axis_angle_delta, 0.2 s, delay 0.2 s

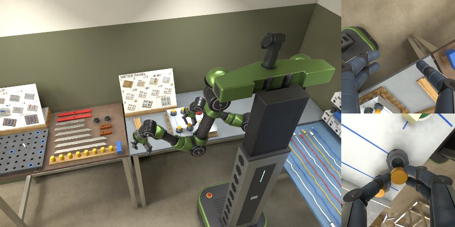R 362 267 120, 0 0 -100, -81 -59 0, 22, tips 0 -20 145, 12 19 146, -12 19 146. L 152 635 200, 0 0 -100, 67 74 0, 64, tips 0 41 145, 12 -40 146, -12 -40 146. Base. Camera -859 701 1423, 71 -18 -68, -25 -97 -2

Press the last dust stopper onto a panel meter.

right position: 0.7 -0.7 -0.6; rotation: -0.99 -0.15 -0.01 0.5; gripper: 0.6; thumb: 0.0 1.1 -0.4; index: 0.0 -1.0 -0.3; middle: 0.0 -0.9 -0.3
left position: 0.0 0.0 0.0; rotation: 0.51 -0.86 -0.03 0.1; gripper: 6.4; thumb: 0.0 0.0 0.0; index: 0.0 0.0 0.0; middle: 0.0 0.0 0.0
base: 0.0 0.0 0.0
